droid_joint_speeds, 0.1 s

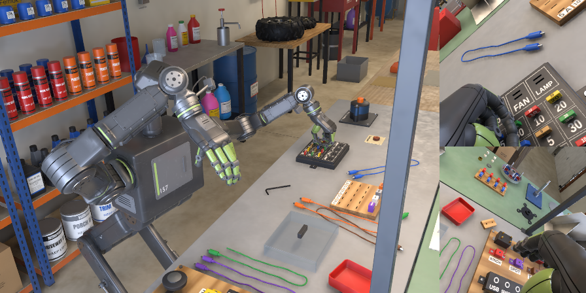R joints 136 38 -84 97 -81 101 -120, 421 -141 1184, 0 0 -100, 100 0 0, 96, tips 15 -12 123, 21 106 124, 4 106 125, -13 107 122, -28 104 102. L joints -34 64 71 96 76 -93 -11, 288 624 898, -8 -2 -100, -98 -15 8, 0, tips 17 -38 106, 20 -50 107, 7 -44 68, -10 -41 60, -21 -40 55. Torso joints 289. Base. Camera 1031 -796 1676, -61 67 -44, 76 65 -5

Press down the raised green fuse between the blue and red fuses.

[-0.01, 0.02, 0.00, 0.00, 0.00, 0.00, -0.01, 0.00, 0.000, 0.000, 0.000, 0.000, 0.000, 0.000, 0.000, 0.000, 0.000, 0.000, 0.000, 0.000, 0.000, 0.000, 0.000, 0.02, -0.07, -0.04, 0.38, -0.04, -0.03, 0.30, 1.00, 0.000, 0.000, 0.000, 0.000, 0.000, 0.000, 0.000, 0.000, 0.000, 0.000, 0.000, 0.000, 0.000, 0.000, 0.000, 0.001, 0.000, 0.000, 0.00]
